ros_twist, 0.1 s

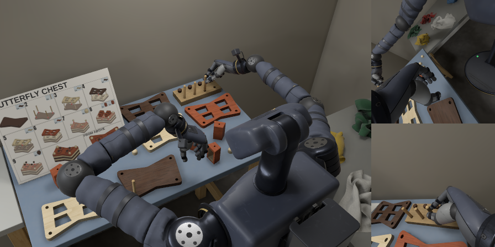R 733 -352 89, 19 75 -63, 97 -25 0, 0, tips 15 33 125, 16 54 126, 7 44 66, -10 41 60, -22 40 54. L 382 -19 141, 3 12 -99, 25 96 12, 31, tips 16 -24 124, 21 -70 125, 4 -70 125, -12 -71 122, -27 -72 109. Base. Camera -297 500 1147, 57 -42 -71, -58 -81 1

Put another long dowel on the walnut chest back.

right_twist: {linear: {x: -0.031, y: 0.079, z: 0.080}, angular: {x: 0.03, y: 0.03, z: 0.38}}
right_gripper: {position: 0.000}
right_thumb: {thumb_x: 0.000, thumb_y: 0.000, thumb_z: 0.000}
right_index: {index_x: 0.000, index_y: 0.000, index_z: 0.000}
right_middle: {middle_x: 0.000, middle_y: 0.000, middle_z: 0.000}
right_ring: {ring_x: 0.000, ring_y: 0.000, ring_z: 0.000}
right_little: {little_x: 0.000, little_y: 0.000, little_z: 0.000}
left_twist: {linear: {x: 0.000, y: 0.000, z: 0.000}, angular: {x: 0.00, y: 0.00, z: 0.00}}
left_gripper: {position: 0.031}
left_thumb: {thumb_x: 0.000, thumb_y: 0.000, thumb_z: 0.000}
left_index: {index_x: 0.000, index_y: 0.000, index_z: 0.000}
left_middle: {middle_x: 0.000, middle_y: 0.000, middle_z: 0.000}
left_ring: {ring_x: 0.000, ring_y: 0.000, ring_z: 0.000}
left_little: {little_x: 0.000, little_y: 0.000, little_z: 0.000}
cmd_vel: {linear: {x: 0.000, y: 0.000}, angular: {z: 0.00}}
